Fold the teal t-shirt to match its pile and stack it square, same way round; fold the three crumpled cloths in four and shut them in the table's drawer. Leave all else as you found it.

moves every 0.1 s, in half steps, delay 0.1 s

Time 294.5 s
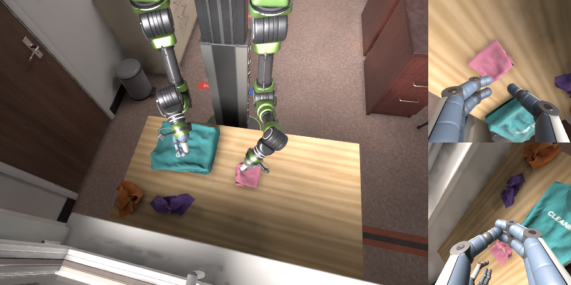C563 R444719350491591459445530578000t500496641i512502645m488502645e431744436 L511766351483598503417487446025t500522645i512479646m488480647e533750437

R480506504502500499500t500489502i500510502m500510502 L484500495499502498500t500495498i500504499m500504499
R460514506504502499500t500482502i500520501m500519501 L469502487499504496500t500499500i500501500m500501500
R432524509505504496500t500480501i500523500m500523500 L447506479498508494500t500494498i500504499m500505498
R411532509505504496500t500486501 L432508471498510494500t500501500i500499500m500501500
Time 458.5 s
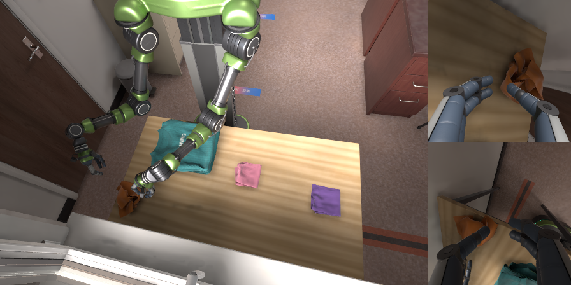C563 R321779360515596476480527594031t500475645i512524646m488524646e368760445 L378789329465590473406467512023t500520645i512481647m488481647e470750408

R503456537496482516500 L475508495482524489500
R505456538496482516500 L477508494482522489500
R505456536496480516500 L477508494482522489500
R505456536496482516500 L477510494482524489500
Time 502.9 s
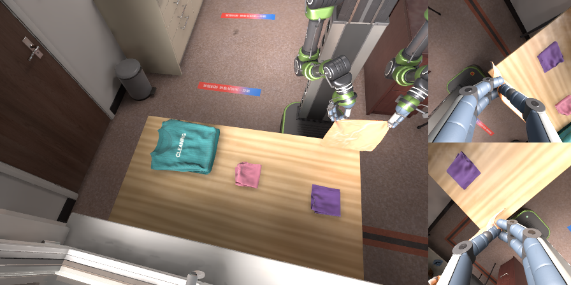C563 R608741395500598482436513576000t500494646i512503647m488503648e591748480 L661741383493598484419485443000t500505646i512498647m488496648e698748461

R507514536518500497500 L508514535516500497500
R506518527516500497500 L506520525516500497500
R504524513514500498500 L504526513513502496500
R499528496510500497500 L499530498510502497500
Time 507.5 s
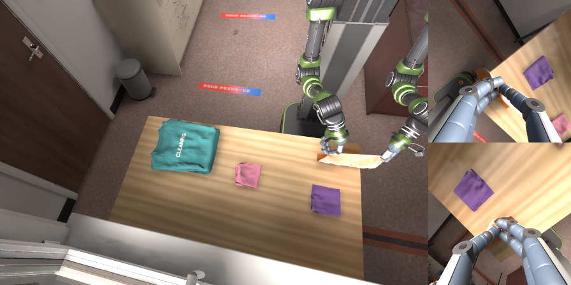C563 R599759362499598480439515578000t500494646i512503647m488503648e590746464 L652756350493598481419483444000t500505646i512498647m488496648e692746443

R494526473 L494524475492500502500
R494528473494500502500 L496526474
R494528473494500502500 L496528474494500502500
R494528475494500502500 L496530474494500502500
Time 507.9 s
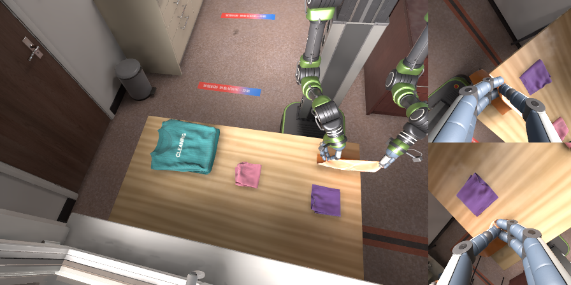C563 R598763356498597477439517577000t500494646i512503647m488503648e590746463 L651761345492597478420480444000t500505646i512498647m488496648e692746443

R494528475494500502500 L495530476494500502500
R495530476494500502500 L496530478494500502500
R495530476494500502500 L496530478
R496532478494500502500 L496532478494500502500
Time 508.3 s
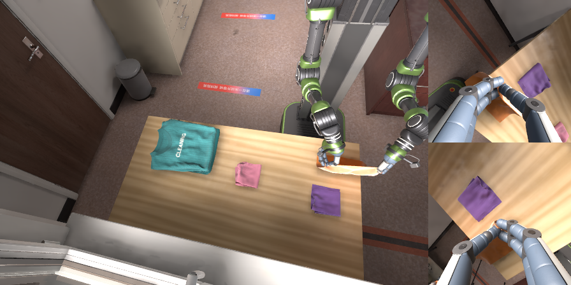C563 R597768352497596474438519576000t500494646i512503647m488503648e590745462 L650766340491596475420478445000t500505646i512498647m488496648e692746442

R496532478 L496532478
R496532478494500500500 L496532478494500500500
R494530479 L496530478
R494526481496502501500 L496526480494500502500
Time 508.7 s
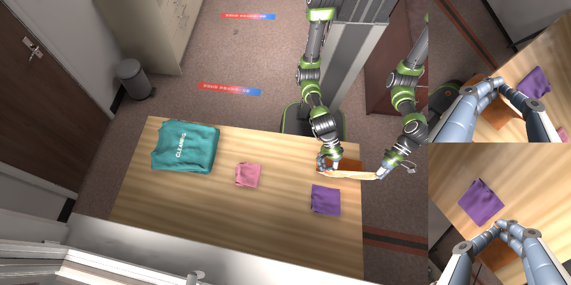C563 R596774348497596471438521576000t500494646i512503647m488503648e589745461 L650771336491596473420476445000t500505646i512498647m488496648e692746441

R495518485496502501500 L498520486
R498510492 L500512492
R499504498
hold
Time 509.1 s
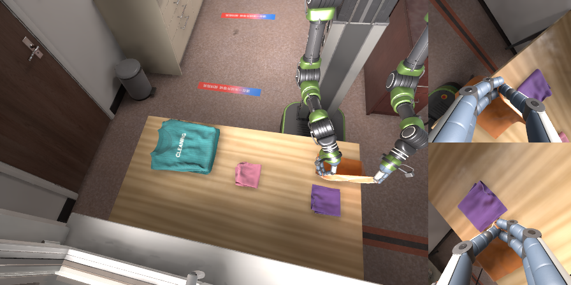C563 R595778344496595469439522576000t500494646i512503647m488503648e589745460 L649775333490595471420475446000t500505646i512498647m488496648e692745440

hold
L501498504
R502500508499500498500 L502498508
R505500517497500497500 L505500515499500502500
R511502528496500495500 L510502526498500507500
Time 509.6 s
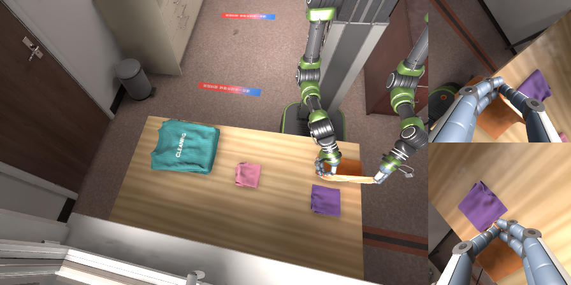C563 R595778344497595469439522576000t500494646i512503647m488503648e589745460 L649776333490595470420474446000t500505646i512498647m488496648e692745441

R513502536496502493500 L515504535499500511500
R515504542494502493500 L517504541500502513500
R515506543493502492500 L517506541500502513500
R515508542494502493500 L514510540497502511500
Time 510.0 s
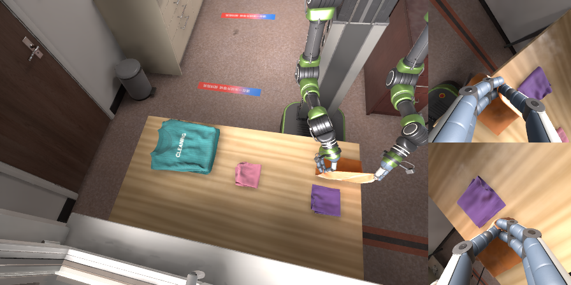C563 R597779349500594467440526576000t500494646i512504647m488503648e590746466 L651776338485594470421470446000t500505646i512498647m488496648e694747446

R512510540494502495500 L514514540
R512514538 L512518538497500505500
R512518538496500499500 L512520538497500503500
R511520536496500499500 L512522538496500501500
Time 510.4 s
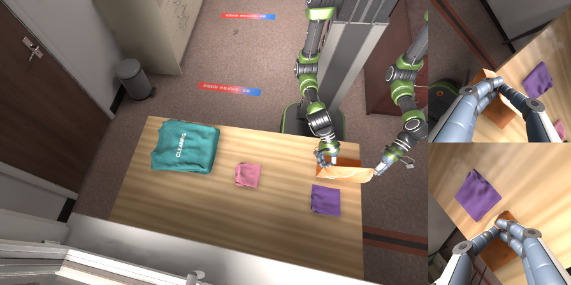C563 R599780356502593464442531575000t500494646i512504647m488503648e590748475 L653778344480593469422466447000t500505646i512498647m488496648e696748454

R511520536496500499500 L512522538494500502500
R510520534496500499500 L511522536
R510520534496500501500 L511524536496500501500
R510524534494500502500 L510526534496500501500
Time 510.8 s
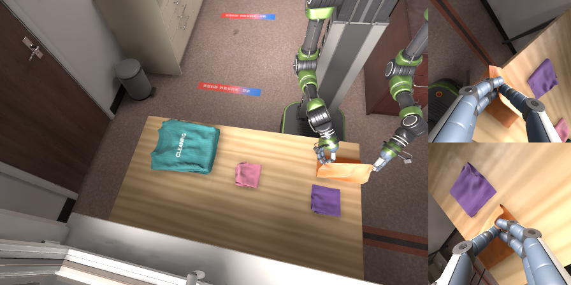C563 R601784361502592461442533575000t500494646i512504647m488503648e590748482 L655782350479592466423463448000t500505646i512498647m488496648e698748462

R510524533494500502500 L510528534494500502500
R509528531494500502500 L510530533494498502500
R509528529494500502500 L509532531494498500500
R506530527494500502500 L508532527494500500500
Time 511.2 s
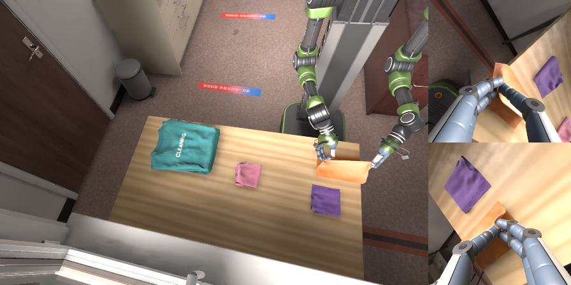C563 R603788367502591459442534574000t500494646i512504647m488503648e590748489 L657787355478591464423461449000t500505646i512498647m488496648e700748469

R506530527494500502500 L508534527494500502500
R505526524 L507528523494500502500
R505520517496500499500 L506522519
R503512511 L503512511
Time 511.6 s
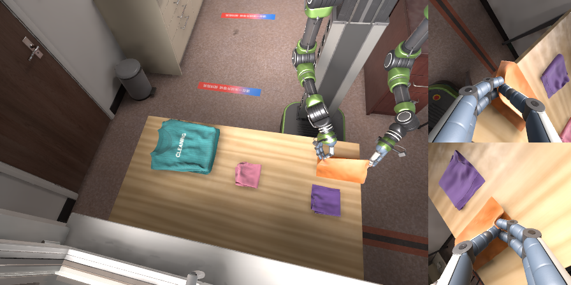C563 R604793371501590456441536573000t500494646i512504647m488503648e590748494 L658792360478589461424459450000t500505646i512498647m488496648e701747475

hold
hold
hold
hold
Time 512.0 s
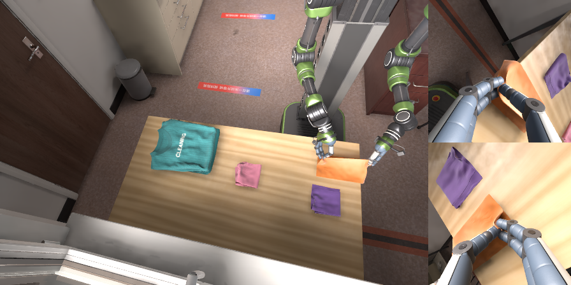C563 R604795372501589455441537572000t500494646i512504647m488503648e590748496 L658794361478589460424459450000t500505646i512498647m488496648e701747476

R501500504498500501500 L499500504498500501500
R502504506494500502500 L500504506494500502500
R502508508492500500500 L500508508491500505500
R503510510487500500500 L502510508490500507500
R503510510485502498500 L502512508488502508500
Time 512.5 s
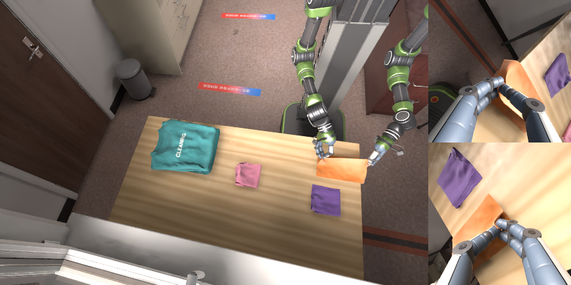C563 R604795372501588453441538571000t500494646i512503647m488503648e590747497 L658795361477588458424457451000t500505646i512498647m488496648e701747478

R501512510485502498500 L503512510488500508500
R501512510487502500500 L503512510487500506500
R500508508 L504508507491500505500
R500504506494500500500
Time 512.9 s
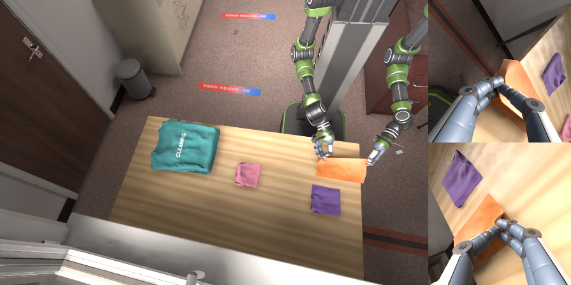C563 R605797374501584446442544568000t500494646i512503647m488503648e589747501 L659797362474584452426451454000t500505646i512498647m488496648e702746481

hold
L501500502498500501500
hold
hold
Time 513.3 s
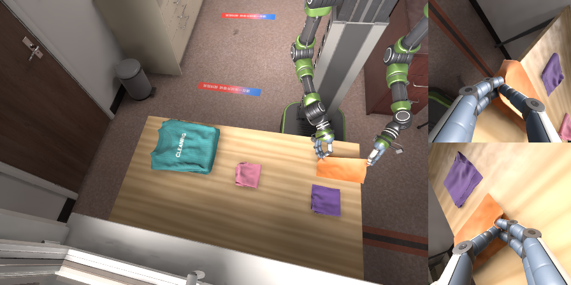C563 R605798374501583444442546567000t500494646i512504647m488503648e589747502 L659797362472582451426449456000t500505646i512498647m488496648e702746482

hold
Rt500511494i500491495m500490494 Lt500489494i500508496m500511494
Rt500500498i500503498m500502498 Lt500501497i500496498m500499497
Rt500486500i500516499m500515499 Lt500515500i500484500m500485499
Rt500481500i500520500m500516499 Lt500520501i500484500m500485499
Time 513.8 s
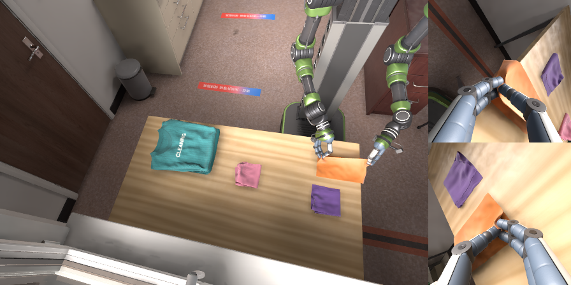C563 R605798374501583444442546567000t500493645i512505646m488505647e589747502 L659798363472582450427449456000t500506645i512496646m488495647e702746482

Rt500482501i500518501m500519500 Lt500519501i500480501m500481500
Rt500491500i500509500m500511500 Lt500509500i500488500m500489500
Lm500494500
Li500498500
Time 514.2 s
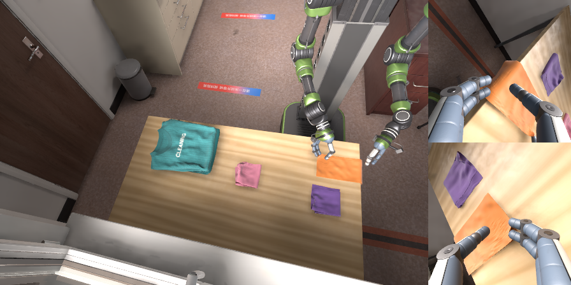C563 R605798374501583444442546567032t500474645i512524647m488523646e589747502 L659798363472582450427449456032t500526646i512477646m488476647e702746482

Rt500501500
hold
hold
hold
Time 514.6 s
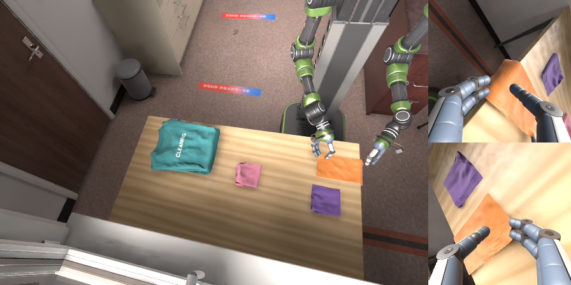C563 R605798374501583444442546567032t500475645i512524646m488524646e589747502 L659798363472582450427449456033t500526646i512476646m488476647e702746482

hold
hold
hold
hold
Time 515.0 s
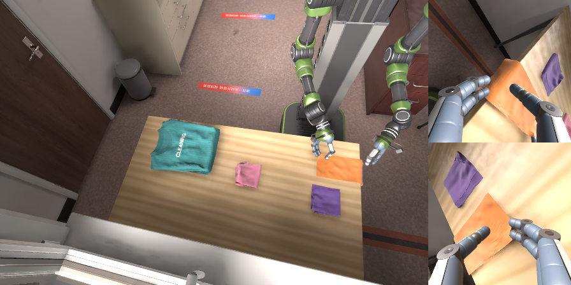C563 R605798374501583444442546567031t500475645i512524646m488524646e589747502 L659798363472582450427449456033t500526646i512476647m488476647e702746482

R502498499
hold
hold
hold
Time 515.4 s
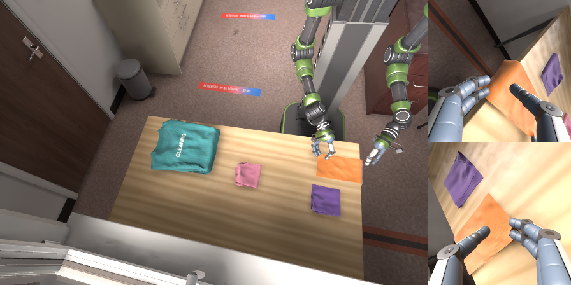C563 R605798374501583444442546567031t500475645i512524646m488524646e589747502 L659798363472582450427449456033t500526646i512476647m488476647e702746482

R496498507 L506498505
R489498514 L512498507501502502500
R482498524502500499500 L524498511501504504500
R476498530 L534498515504506505500
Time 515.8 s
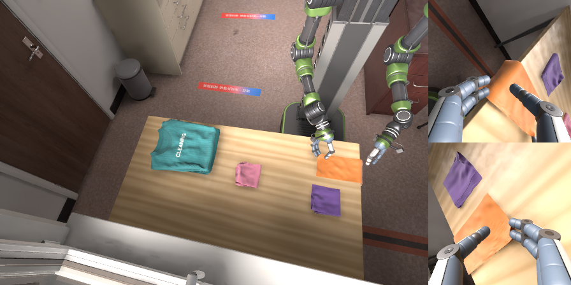C563 R604798375501583444442546567031t500475645i512524646m488524646e589747503 L660798363472582451427448456033t500526646i512476647m488476647e701746482

R472498533 L541498517504506505500
R469498535502498501500 L540498515504506505500
R467492531505498503500 L538496514502508506500
R467488529507498502500 L534494511502512508500
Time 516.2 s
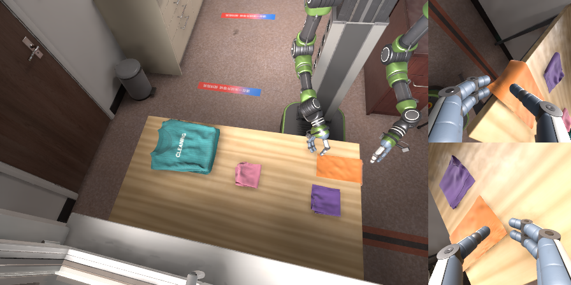C563 R599797380501584445442545568031t500475645i512524646m488524646e591746507 L666797365468582453427447458033t500526646i512476647m488476647e699746484

R466486527507496504500 L531492507503514510500
R466484525507496504500 L528490504505514509500
R466482525510496505500 L526490503505514509500
R466482525510496505500 L525490505505514509500
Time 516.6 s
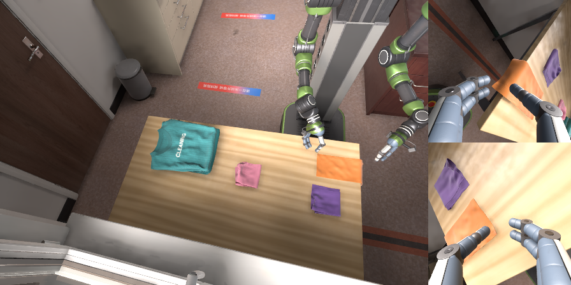C563 R594795385501586449440541568031t500475645i512524646m488524646e593745510 L671796367460581457427444462033t500526646i512476647m488476647e696746482

R466480525510496505500 L525490505503514510500
R465482523510496505500 L526488503503514510500
R470484519 L522490504502512508500
R475488516506498505500 L518492503502510506500
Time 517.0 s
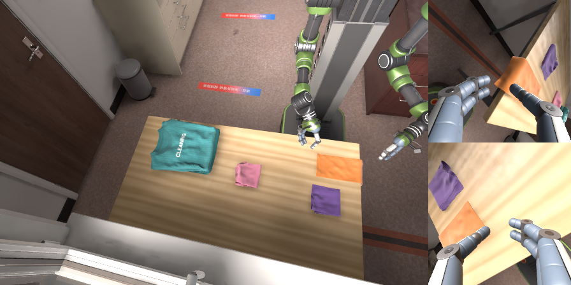C563 R588792389500589454437536569031t500475645i512524646m488524646e596745511 L675794367452579462427440467033t500526646i512476647m488476647e695747478

L509496503
L505496503501502502500
hold
R499498502
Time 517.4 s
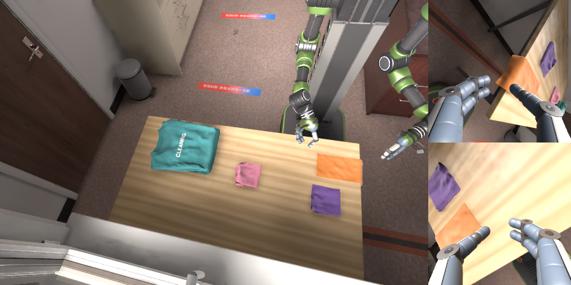C563 R585791390498589455436533569031t500475645i512524646m488524646e597745510 L677794368449579464427439469033t500526646i512476647m488476647e695747475

hold
L500500500
R496494501502500499500 L500500500501502502500t500508500i500492500m500492500
R487486500502498499500 L499500498499504504500t500515500i500485500m500485500
R474472495504498501500 L498498494498506509500t500513500
R462458493507496502500 L497498490498508515500
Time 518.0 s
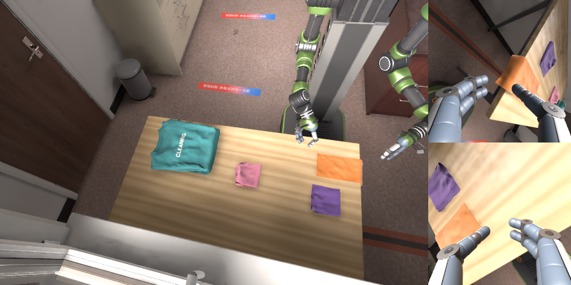C563 R585790390499590456436533569031t500475645i512524646m488524646e597745510 L677794367448578465427438469046t500532646i512469647m488469647e695747474

R451448490507496504500 L497498489499510517500
R447442491509496503500 L497498489498512520500i500499500
R445442491509496503500 L496498487498514520500
R445442491509496502500 L497498489498514520500
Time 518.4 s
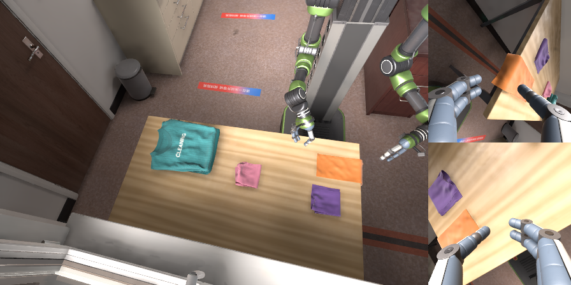C563 R578783388498591459434529569031t500475645i512524646m488524646e597746504 L676793365440573467432432474061t500540646i512461646m488461647e696748469

R445442491509496503500 L497496489498512520500
R445442491509496503500 L497496489498512520500
R445440491509496503500 L497498489498512520500
R445440491509496503500 L496498487498512520500
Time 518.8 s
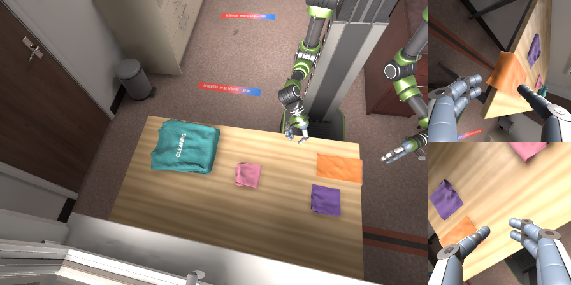C563 R569774387498593464432525569031t500475645i512524646m488524646e595748494 L675793363430565471438424480062t500540646i512461646m488461647e698748462

R445442491509496502500 L497498489498512520500
R447442491509496503500 L497498489498512520500
R445442491509496503500 L496496487498514520500
R445442491509496503500 L496498487498514520500
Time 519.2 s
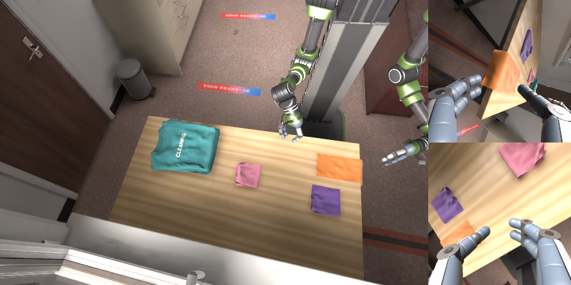C563 R560764385498595469430521568031t500475645i512524646m488524646e589748483 L674793361421556475446417485062t500540646i512461646m488461647e701748455

R445442491509496503500 L496498487498514520500
R447442491509496502500 L497498489498512520500
R447440491509496502500 L497498489498512520500
R447440491509496502500 L497498489498512520500
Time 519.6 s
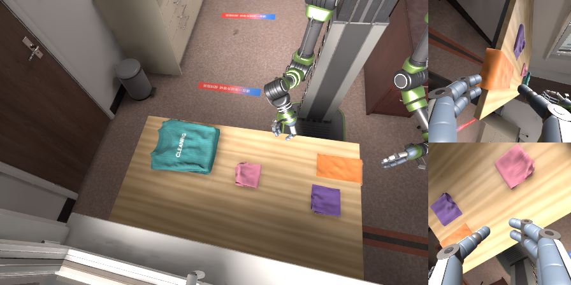C563 R550755383496596474428516567031t500475645i512524646m488524646e581747472 L673792359413546481455411490062t500540646i512461646m488461647e704747446

R450446492509496503500 L497496489497512518500
R458456494 L497496490498510515500
R472470496505498503500 L498496494497506509500
R485482498
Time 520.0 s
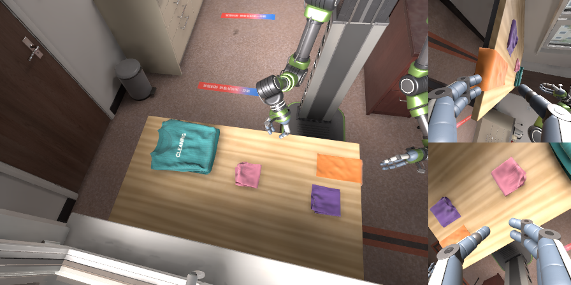C563 R542746382496598479426512566031t500475645i512524646m488524646e573744462 L672792357408536487464407494062t500540646i512461647m488461647e707744436

hold
hold
hold
hold
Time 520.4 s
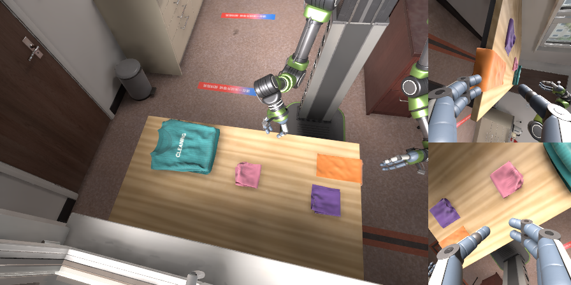C563 R540744381495598480426510566031t500475645i512524646m488524646e571743460 L672792356407534487466406495062t500540646i512461646m488461647e708743434

hold
hold
hold
L500500500
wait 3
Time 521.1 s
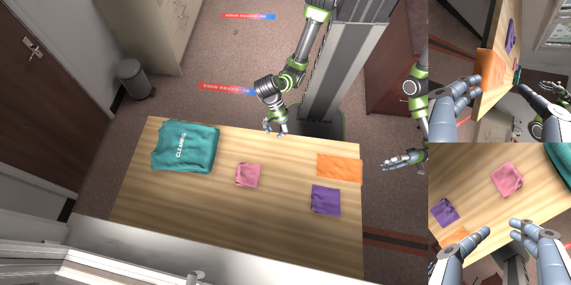C563 R540744381495598480426510566031t500475645i512524646m488524646e571743460 L672792356407534487466406495062t500540646i512461646m488461647e708743434

L501500502
R501508504e497508497 L501508502e501508496
R501522504e497522497 L501522502e501522496
R501542502e499540498 L501542502e501538496
R501558502e501550502 L501558502e503546491
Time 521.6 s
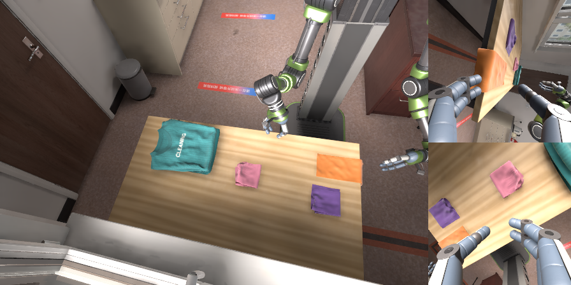C563 R540745381496598480426510566031t500475645i512524646m488524646e571744460 L672793356407534487466406495062t500540646i512461647m488461647e708744434

R501564502e502554501 L499564502e505550488
R501558502e500554500 L501558502e502550491
R499552502500500500500e499552498 L501552502500500500500e501552496
R499548502e497552497 L501548502e499552498
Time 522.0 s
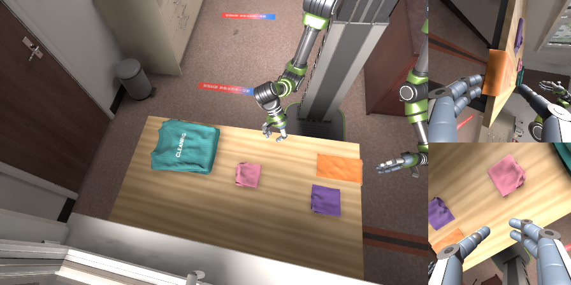C563 R540755381496598480426510566031t500475645i512524646m488524646e572753460 L672803356407534487466406495062t500540646i512461646m488461647e708752432

R499550502e497552497 L501550502e499552498
R501546502e496552495 L501546502e500554500
R501536502e495548491 L501536502e498554507
hold
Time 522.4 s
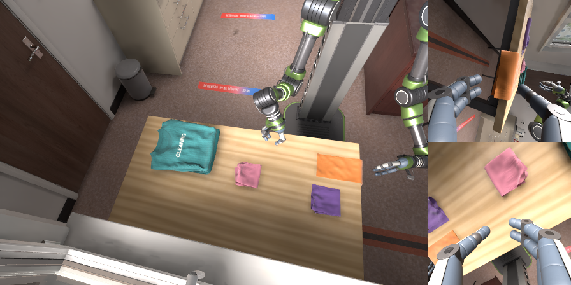C563 R540764382496598480426510566031t500475645i512524646m488524646e571761460 L672812356407534488466406495062t500540646i512461646m488461647e708761433

R501506502
hold
hold
hold
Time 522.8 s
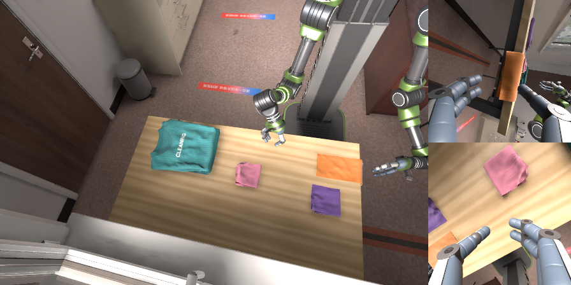C563 R540766381496598480426510566031t500475645i512524646m488524646e571765459 L672814356407534487466406495062t500540646i512461646m488461647e708766434

hold
L498500501
L496500501
L494498500
L490498501
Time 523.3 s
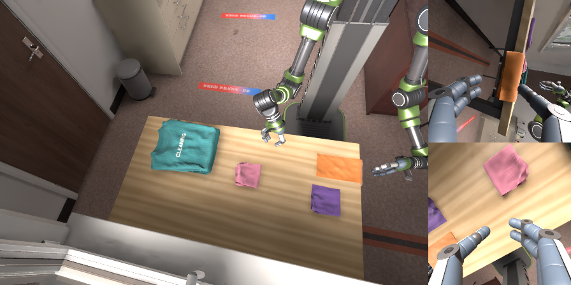C563 R540766381496598480426510566031t500475645i512524646m488524646e571765459 L672814356407534487466406495062t500540646i512461646m488461647e708766434

L487498500
L485500500
L485498498
L485498498
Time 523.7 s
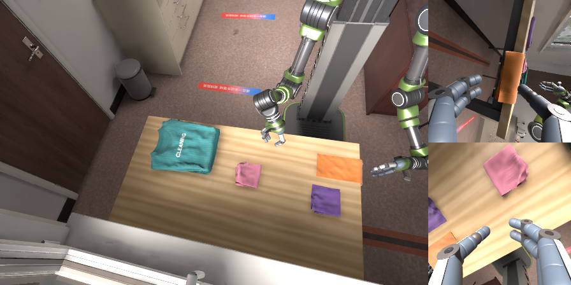C563 R540766381496598480426510566031t500475645i512524646m488524646e571765459 L670814356407534488466406495062t500540646i512461646m488461647e707766434

L485498498
L485500500
L485500500
L485498500
